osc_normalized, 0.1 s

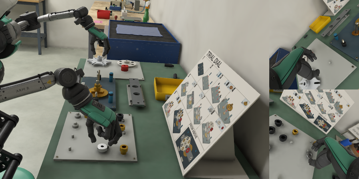R 578 -382 42, 0 1 -100, 100 -9 -1, 35, tips 15 22 124, 23 72 125, 6 72 125, -10 41 66, -21 39 60. L 543 330 95, 1 0 -100, -97 24 -1, 36, tips 14 -21 124, 24 -72 126, 6 -73 125, -10 -40 66, -22 -39 60. Base. Camera 576 -1062 505, 11 91 -40, 99 -8 9

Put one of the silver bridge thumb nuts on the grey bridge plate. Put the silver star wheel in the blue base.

[0.000, 0.000, 0.000, 0.000, 0.000, 0.000, 0.28, 0.000, 0.000, 0.000, 0.000, 0.000, 0.000, 0.000, 0.000, 0.000, 0.000, 0.000, 0.000, 0.000, 0.000, 0.000, -0.001, 0.134, -0.013, 0.000, 0.000, 0.000, 0.25, 0.000, 0.000, 0.000, 0.000, 0.000, 0.000, 0.000, 0.000, 0.000, 0.000, 0.000, 0.000, 0.000, 0.000, 0.000, 0.000, 0.000, 0.000]
